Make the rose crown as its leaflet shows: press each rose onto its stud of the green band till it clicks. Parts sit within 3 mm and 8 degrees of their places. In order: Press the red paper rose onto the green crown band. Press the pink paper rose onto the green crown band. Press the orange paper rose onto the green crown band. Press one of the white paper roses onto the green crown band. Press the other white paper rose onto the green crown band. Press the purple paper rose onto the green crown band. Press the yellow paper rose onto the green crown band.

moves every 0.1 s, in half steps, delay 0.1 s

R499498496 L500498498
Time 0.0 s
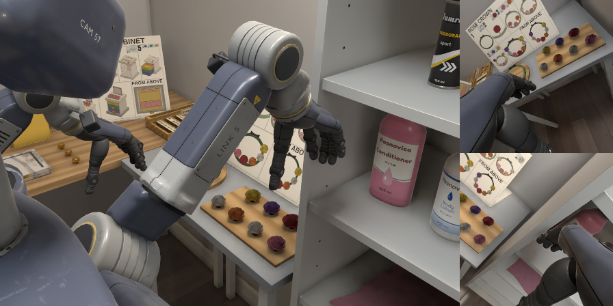C529 R526593405500600500566500576096t515488623i521606624m504606625r487607622l472604602e465593350 L445616436500600500434500425096t515512623i521394624m504394625r487393622l472396602e369613399

R495498489
R487498474 L501498496
R481500449
R478498421500504500500e462510472
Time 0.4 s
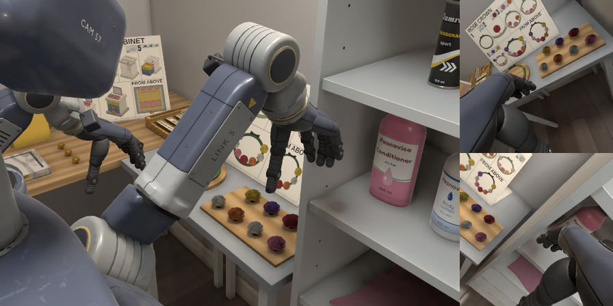C529 R524593401500600500566500575096t515488623i521606624m504606625r487607622l472604602e464594349 L445616436500600500434500425096t515512623i521394624m504394625r487393622l472396602e369613399

R489494400500508500500e452488465
R512494385500512500500e457476468
R529494379498516500500e487490491
R537492379498518500500
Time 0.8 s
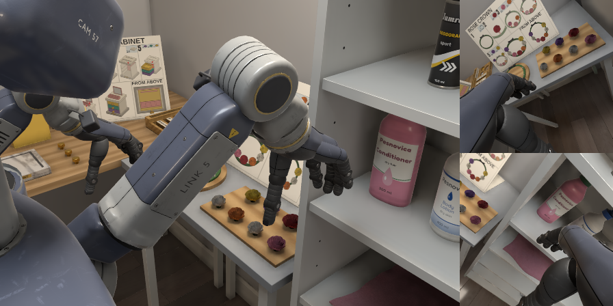C529 R525592375500600500572500569096t515488623i521606624m504606625r487607622l472604602e455593343 L445616435500600500434500425096t515512623i521394624m504394625r487393622l472396602e369613399

R540494381498520500500e524500521
R538494381498520500500e529488524
R538492381498520500500e524470523
R536492382498522500500e530456521
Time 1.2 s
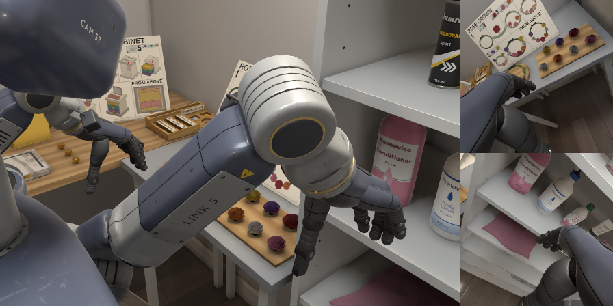C529 R534590350500600500582500558096t515488623i521606624m504606625r487607622l472604602e460589347 L445616436500600500434500425096t515512623i521394624m504394625r487393622l472396602e369613399

R533494393498522500500e545466530
R529494412498520500500e568478539
R523496434498516500500e564486533
R516496457498514499500e547496521
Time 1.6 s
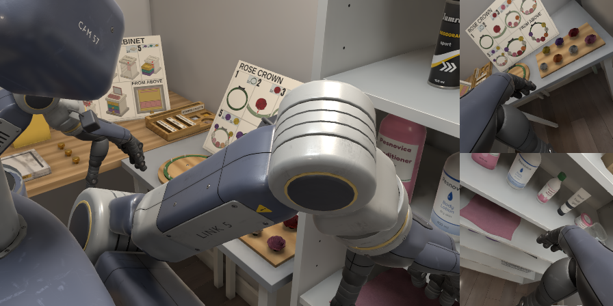C529 R540589332500600501589500546096t515488623i521606624m504606625r487607622l472604602e469584352 L445616435500600500434500425096t515512623i521394624m504394625r487393622l472396602e369613399

R508496473498510499500e533504514
hold
R499500496500502500500
hold
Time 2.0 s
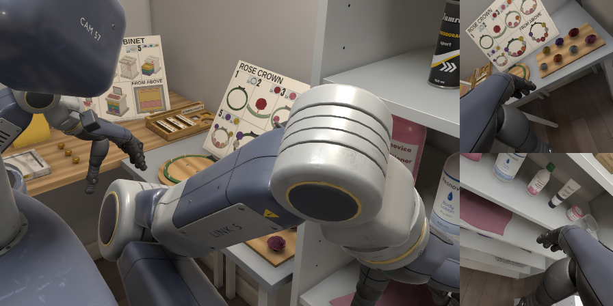C529 R541589328500600500591500541096t515488623i521606624m504606625r487607622l472604602e476584356 L445616436500600500434500425096t515512623i521394624m504394625r487393622l472396602e369613399

hold
R501498496 B501503500
B505512500
B510523500
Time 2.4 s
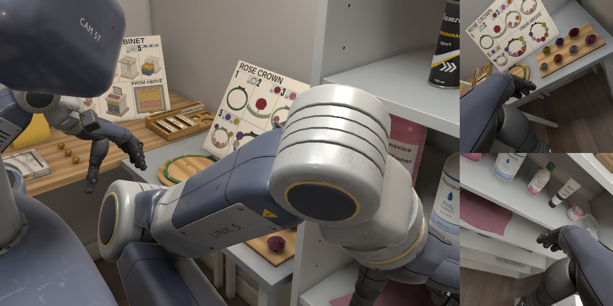C529 R540589329500600500591500541096t515488623i521606624m504606625r487607622l472604602e475584358 L445615437500600500434500425096t515512623i521394624m504394625r487393622l472396602e368613401

B514533500
B517542500
B520549500
B523554500
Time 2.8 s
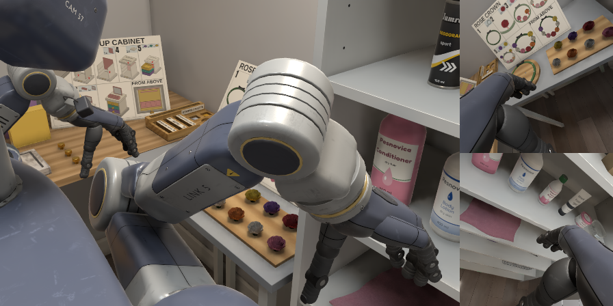C529 R533589344500600500591500541096t515488623i521606624m504606625r487607622l472604602e469584370 L437616452500600500434500425096t515512623i521394624m504394625r487393622l472396602e362613412

R500500498 B524556500
B523555500
B521552500
B519547500
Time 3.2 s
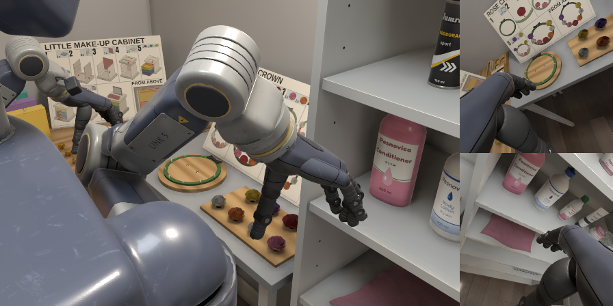C529 R521589369500600499591500541096t515488623i521606624m504606625r487607622l472604602e457584394 L425616477500600499434500425096t515512623i521394624m504394625r487393622l472396602e351613436

B517541499
B513532499
B509521500
B504510501
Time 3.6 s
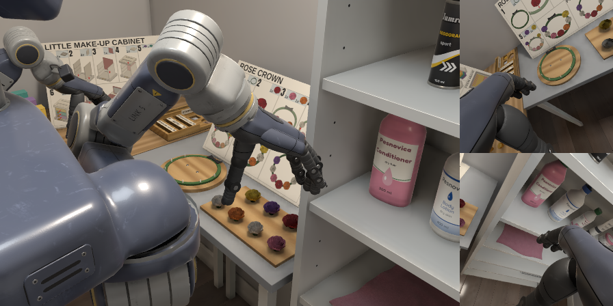C529 R512589385500600499591500540096t515488623i521606624m504606625r487607622l472604602e449583411 L417616493500600499434500425096t515512623i521394624m504394625r487393622l472396602e342613455

hold
hold
hold
hold
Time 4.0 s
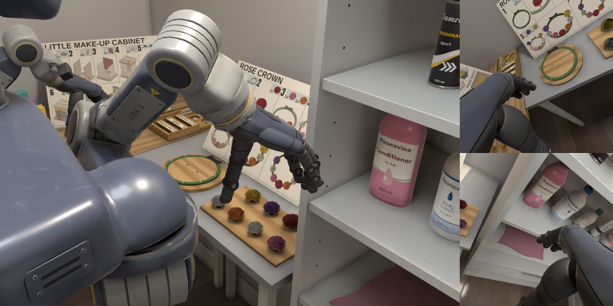C529 R512589385500600500591500540096t515488623i521606624m504606625r487607622l472604602e447583414 L417616493500600500434500425096t515512623i521394624m504394625r487393622l472396602e340613457

hold
hold
hold
hold
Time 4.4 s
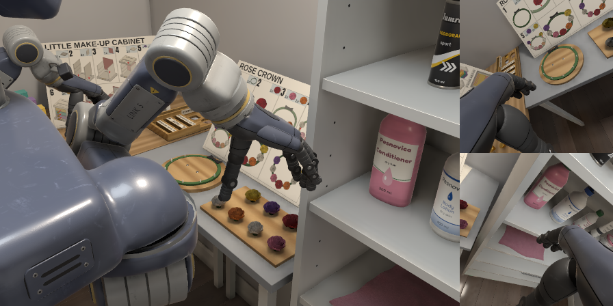C529 R512589386500600499591500541096t515488623i521606624m504606625r487607622l472604602e447584414 L416616494500600500434500425096t515512623i521394624m504394625r487393622l472396602e340613457

hold
hold
hold
Li501500500r500513502l500503502
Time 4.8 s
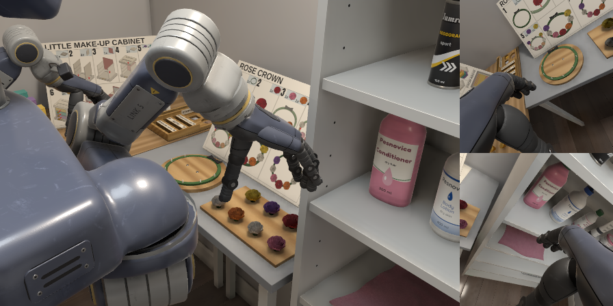C529 R512589386500600500591500541096t515488623i521606624m504606625r487607622l472604602e447584414 L416616494500600500434500425096t515512623i521394624m504394625r487393622l472396602e340613457

Li502500500m501500500r500540494l502524507
Li502500500m502500500r502561468l506556494
Lr503551450l507561465
Lr502524453l504538454
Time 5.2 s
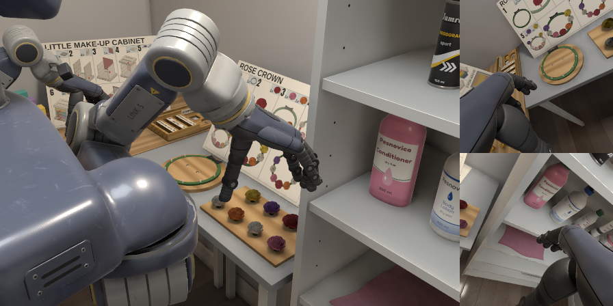C529 R512589386500600500591500541096t515488623i521606624m504606625r487607622l472604602e447584414 L417616494500600500434500425096t515512623i523394624m505394625r488448603l476439605e340613457

Lr501505474l501509465
Lr500500491l500499488
Lt500499501i501503501m500502500r500500497l501499495
L511500495500502500500t500490501i501513501m500510500
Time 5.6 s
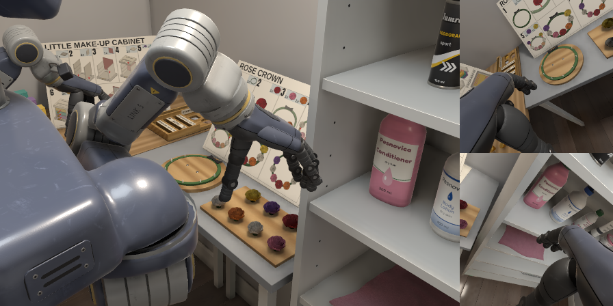C529 R512589386500600500591500541096t515488623i521606624m504606625r487607622l472604602e447584414 L417616494500600500434500425096t515512623i523395624m506394625r490460567l478461562e340613457

L527504491500506500500t500489501i500515501m500512500
L552510485500508500500t500485501i500512500m500512500
L579516480500508500500t500496501i500499500m500501500
L599520475502508500500t500485501i500505501m500507500r500500499l500500498
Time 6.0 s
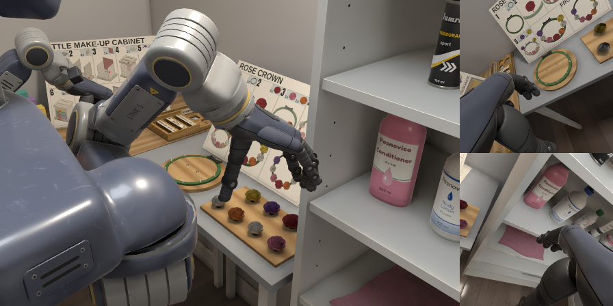C529 R512589386500600500591500541096t515488623i521606624m504606625r487607622l472604602e447584414 L428619491500600499430499428074t515498625i524409626m506407625r490460566l479461560e346612464

L610522472502510500500t500496500i500503500m500505500r500500501l500500499e568482563
L614522471500510500500t500499499i500502499r500500501e580480564
L614524471500510500500t500503499i500500499e589486558
L614524471501512498500t500488499i500504500m500507499r500499499l500500499e592492547
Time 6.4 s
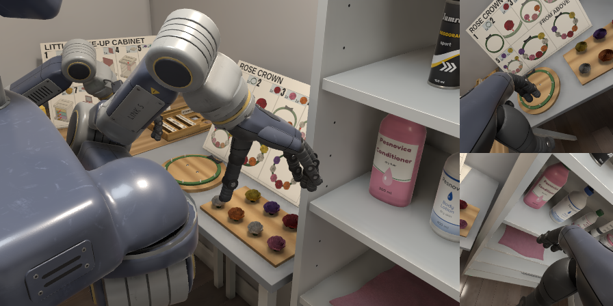C529 R512589386500600500591500541096t515488623i521606624m504606625r487607622l472604602e447584414 L450623487499600499426499433067t515494625i524412625m506412625r490460566l479461559e359609475

L614522471501512498500t500499500i500501500m500501500r500500499e599494539
L614522471500512500500t500502500r500499500l500500501e601496532
L614524471500512500500r500500501e605494523
L614524471501512498500e602494513
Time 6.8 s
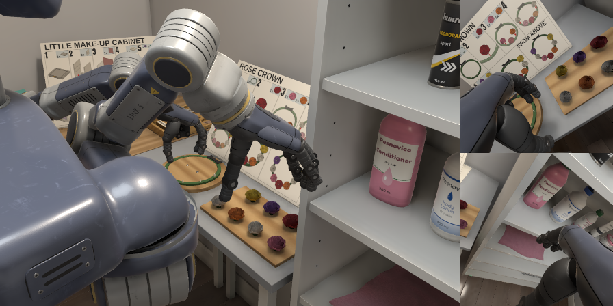C529 R512589386500600500591500541096t515488623i521606624m504606625r487607622l472604602e447584414 L479630480499600499419499441064t515492624i524413625m506413625r490459566l478461559e387606486

L614522471501512498500
L615522473501510498500
L615524473501510498500
L615524473500510500500e596492482
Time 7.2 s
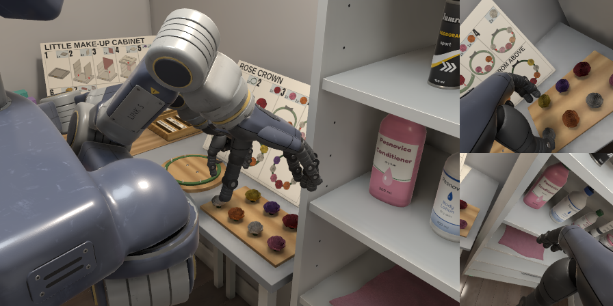C529 R512589386500600500591500541096t515488623i521606624m504606625r487607622l472604602e447584414 L502635475499600500415500448066t515493624i524413625m506413625r490460566l478461560e405606486

L613526473500510500500
L609530474501510498500
L603538476501510498500
L578548482501508498500
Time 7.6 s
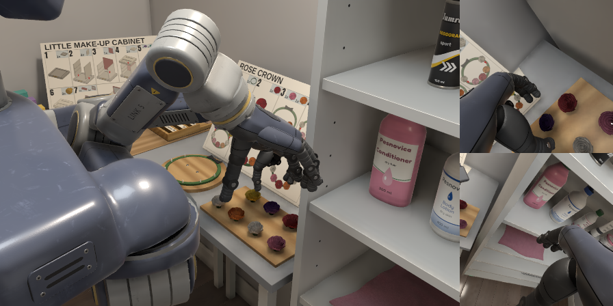C529 R512589386500600500591500541096t515488623i521606624m504606625r487607622l472604602e447584414 L530643469499600500410499456066t515493624i524413625m506413625r490460566l478461560e432605478

L547558490500506498500e531518476
L520554497
L504538501
L498520500
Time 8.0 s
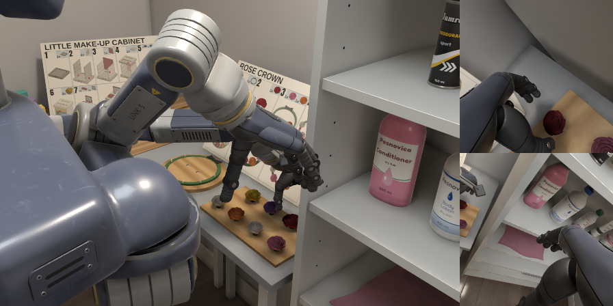C529 R512589386500600500591500541096t515488623i521606624m504606625r487607622l472604602e447584414 L537654467499600500409499458066t515493624i524413625m506413625r490460566l478461560e436609474

L498506500
hold
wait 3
L498498499
hold
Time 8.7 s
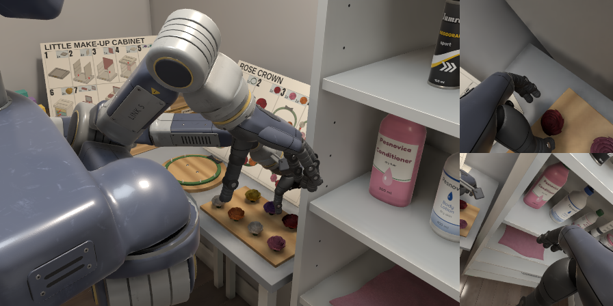C529 R512589386500600500591500541096t515488623i521606624m504606625r487607622l472604602e447584414 L536655468500600500409500458066t515493624i524413625m506413625r490460566l478461560e436610474

L498498499
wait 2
L499518496t500495500i500505500m500505500
L499538494
L499540494t500495500i500505500m500505500
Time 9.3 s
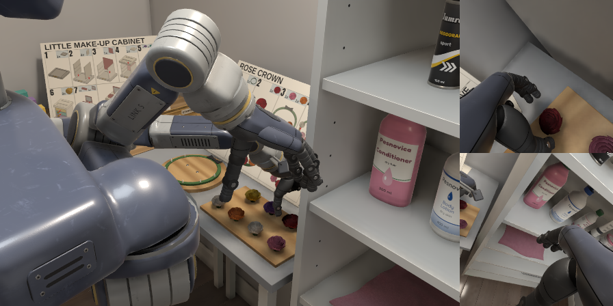C529 R512589386500600500591500541096t515488623i521606624m504606625r487607622l472604602e447584414 L536659467499600500409499458059t515490624i524416625m506416625r490460566l478461560e435612474

L499530496t500496500i500505500m501505500
L500520498t500496500i500505500m501505500
L500510498t500496500i500505500m500505500
Lt500496500i500505500m500505500
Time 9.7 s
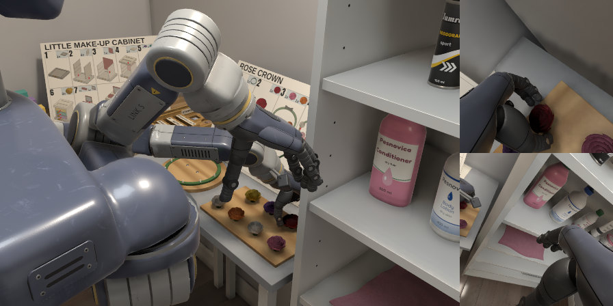C529 R512589386500600500591500541096t515488623i521606624m504606625r487607622l472604602e447584414 L536664467500600500409500458050t515486624i524421625m507421625r490460566l478461560e435614473

L498500499t500496500i500505500m500505500
Lt500496500i500505500m500505500
Lt500496500i500505500m500505500
Lt500501500i500505500m500500499
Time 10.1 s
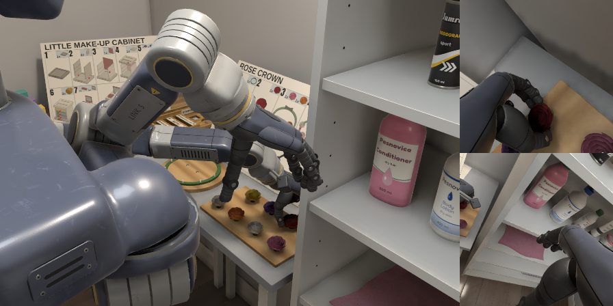C529 R512589386500600500591500541096t515488623i521606624m504606625r487607622l472604602e447584414 L536664467500600500409500458041t515483625i524428625m506426626r490460566l478461560e435615473

Lt500498500i500501500m500502500
Lt500493499i499502500m500504499r500500498l501500499
Lt500488498i499503499m500506499r500500497l501500497
L500496498t500491499m500504499
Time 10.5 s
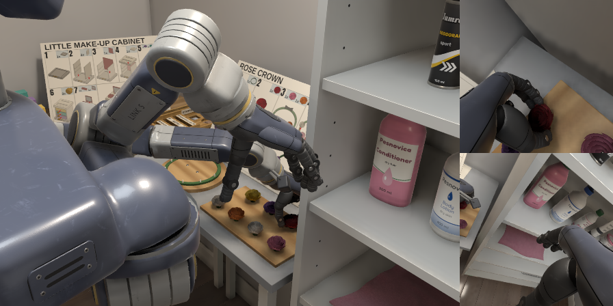C529 R512589386500600500591500541096t515488623i521606624m504606625r487607622l472604602e447584414 L536664467500600500409500458039t515482624i524428626m507427626r490460565l479461559e435615473

L500488498t500491499i500505499m500506499r500500497l501500497e501488504
L500476498r500500497l501499497
L498458499t500490499
L492444502r500500497l500500498
